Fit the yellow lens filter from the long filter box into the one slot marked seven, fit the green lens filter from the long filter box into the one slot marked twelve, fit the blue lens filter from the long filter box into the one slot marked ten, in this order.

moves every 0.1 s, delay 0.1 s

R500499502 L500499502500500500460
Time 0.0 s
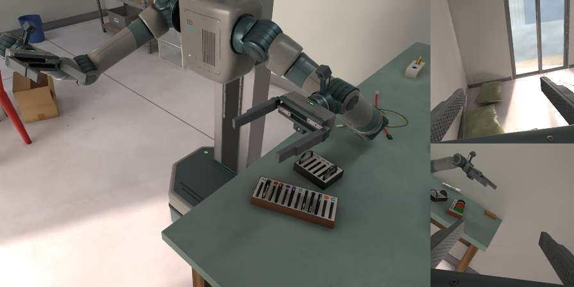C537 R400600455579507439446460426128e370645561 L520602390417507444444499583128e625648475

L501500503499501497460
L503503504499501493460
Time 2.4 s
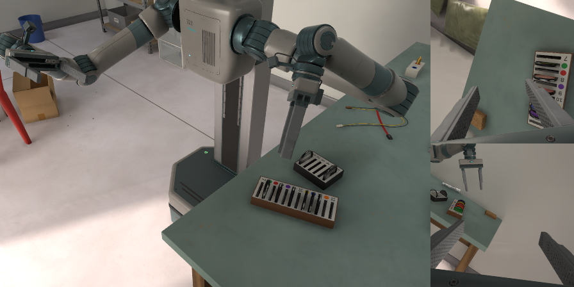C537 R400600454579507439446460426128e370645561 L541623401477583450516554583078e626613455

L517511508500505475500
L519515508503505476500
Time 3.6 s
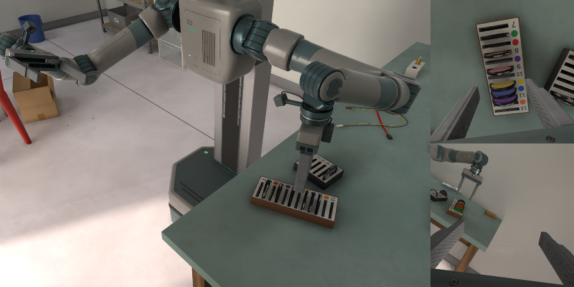C537 R400600454579507439446460426128e370645561 L557646404500600496540504592078e623608450

hold
hold
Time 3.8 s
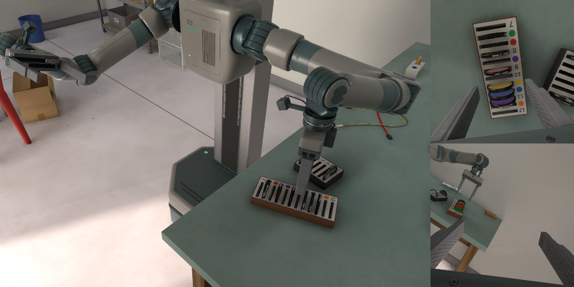C537 R400600454579507439446460426128e370645561 L557647404500600499540501592078e623608450

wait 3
L500498502
L500497502
hold
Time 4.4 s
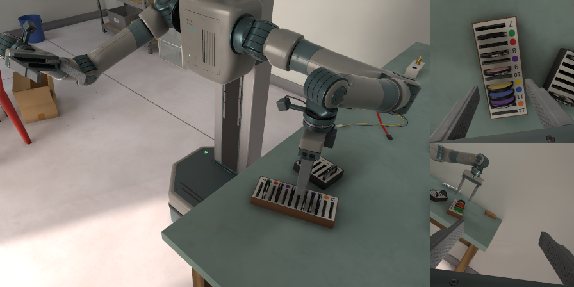C537 R400600454579507439446460426128e370645561 L557647404500600499540500592078e623608451

hold
L500498502
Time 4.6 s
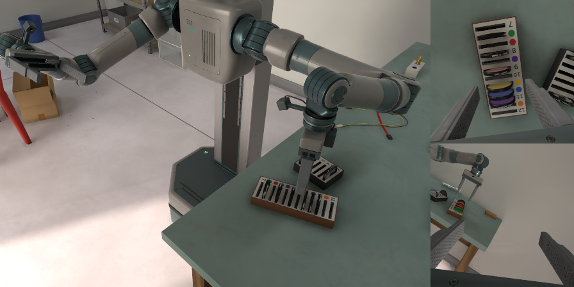C537 R400600454579507439446460426128e370645561 L557647404500600499540501592078e623608451

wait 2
L502504498501500500500
L505511495
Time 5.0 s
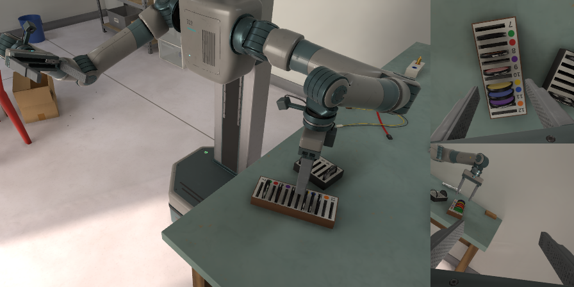C537 R400600454579507439446460426128e370645561 L557647404500600499540501592078e623608451

L507522492501499500500
L507530492e503512505
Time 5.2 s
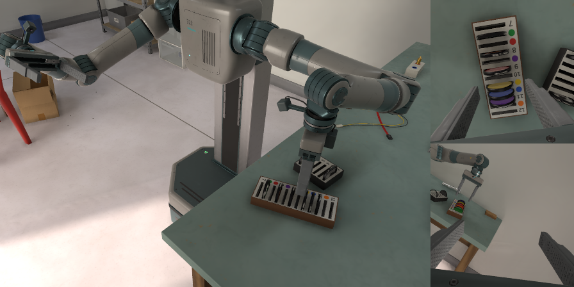C537 R400600455579507439446460426128e370645561 L558648404500600500540500592078e623608451

L505534495e502514505
L502532498
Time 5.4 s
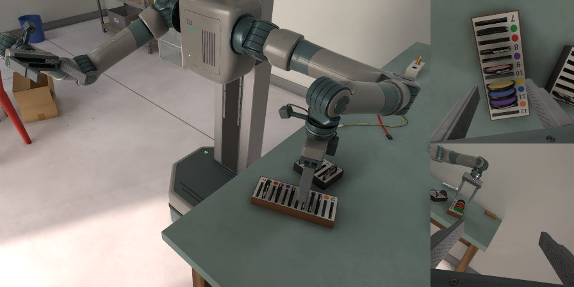C537 R400600454579507439446460426128e370645561 L559653402500600501539499592078e624609451

L501524500
L500516501
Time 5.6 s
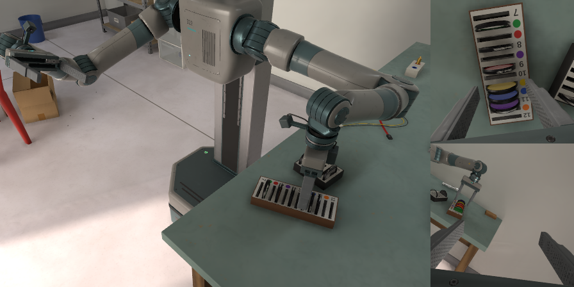C537 R400600454579507439446460426128e370645561 L560658401500600501539499592078e624612452

R500499502
hold
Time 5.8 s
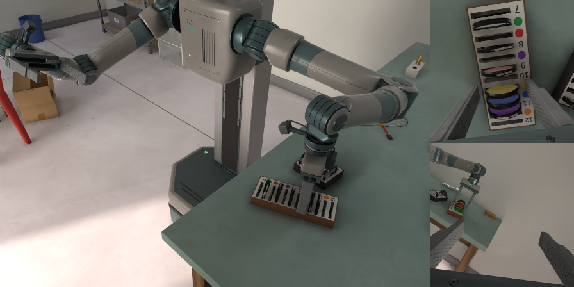C537 R400600454579507439446460426128e370645561 L560662401500600501539499592078e624613453

hold
hold
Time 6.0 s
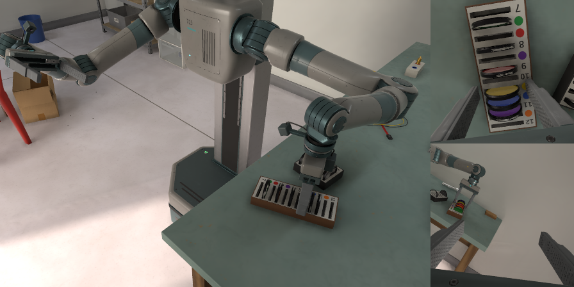C537 R400600454579507439446460426128e370645561 L560663401500600501539499592078e624613453

L500499501500500500460
L500499501500500500460
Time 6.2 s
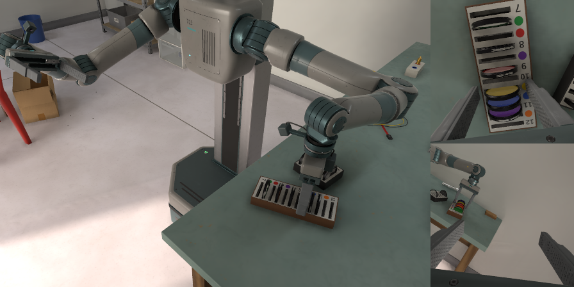C537 R400600455579507439446460426128e370645561 L560663401500600501539499592078e624613453

L500499501500500500460
L500499502500500500490
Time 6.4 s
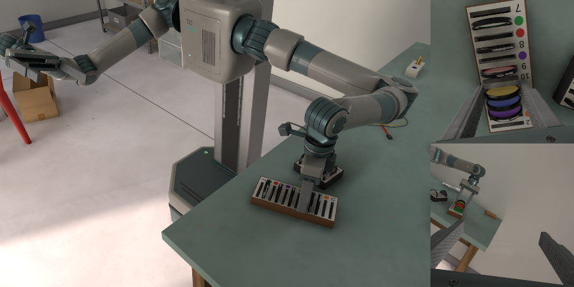C537 R400600455579507439446460426128e370645561 L560663401500600501539499592059e624613453

L500498502500500500490
L500495502500500500490
L500490501
L500481501
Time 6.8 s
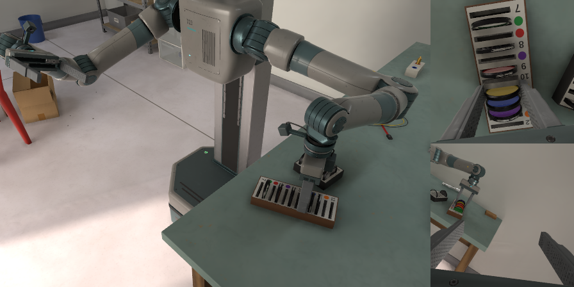C537 R400600454579507439446460426128e370645561 L560663401500600501539499592059e624613453

L500471501
L500463501
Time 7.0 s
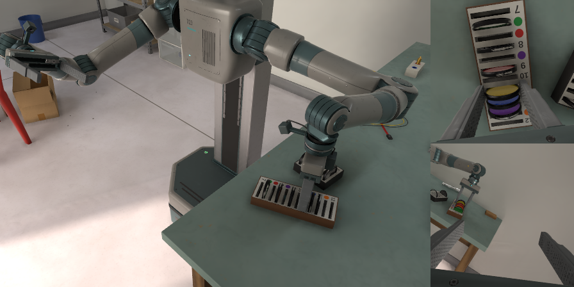C537 R400600454579507439446460426128e370645561 L560661401500600501539499592059e624613453

L499458501
L496458503
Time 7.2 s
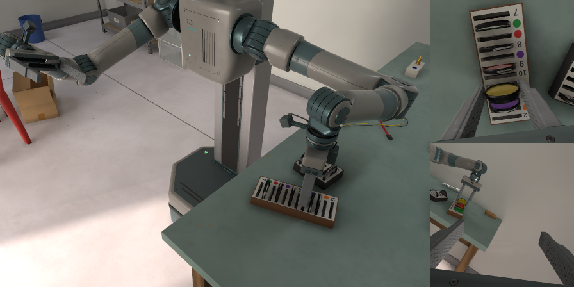C537 R400600454579507439446460426128e370645561 L560655401500600501539500592059e624612452

L490460506
L477469511500500500500
